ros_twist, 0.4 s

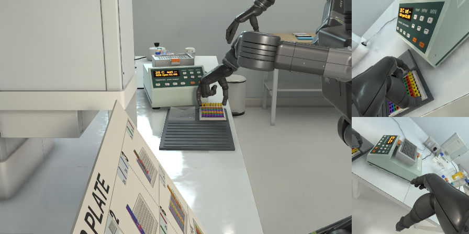R 344 -343 1059, 0 0 -100, 100 0 0, 96, tips 15 -12 123, 21 106 124, 4 106 125, -13 107 122, -28 104 102. L 479 -65 889, 0 0 -100, -100 1 0, 45, tips 15 -6 124, 15 -88 125, 6 -44 69, -10 -41 61, -21 -39 56. Base. Camera 538 1297 1280, 5 -95 -31, -100 -4 -1

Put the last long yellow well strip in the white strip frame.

right_twist: {linear: {x: 0.000, y: 0.000, z: 0.000}, angular: {x: 0.00, y: 0.00, z: 0.00}}
right_gripper: {position: 0.096}
right_thumb: {thumb_x: 0.000, thumb_y: 0.000, thumb_z: 0.000}
right_index: {index_x: 0.000, index_y: 0.000, index_z: 0.000}
right_middle: {middle_x: 0.000, middle_y: 0.000, middle_z: 0.000}
right_ring: {ring_x: 0.000, ring_y: 0.000, ring_z: 0.000}
right_little: {little_x: 0.000, little_y: 0.000, little_z: 0.000}
left_twist: {linear: {x: 0.001, y: 0.001, z: -0.012}, angular: {x: 0.00, y: 0.00, z: 0.00}}
left_gripper: {position: 0.030}
left_thumb: {thumb_x: 0.000, thumb_y: 0.000, thumb_z: 0.000}
left_index: {index_x: 0.000, index_y: 0.000, index_z: 0.000}
left_middle: {middle_x: 0.000, middle_y: 0.000, middle_z: 0.000}
left_ring: {ring_x: 0.000, ring_y: 0.000, ring_z: 0.000}
left_little: {little_x: 0.000, little_y: 0.000, little_z: 0.000}
cmd_vel: {linear: {x: 0.000, y: 0.000}, angular: {z: 0.000}}
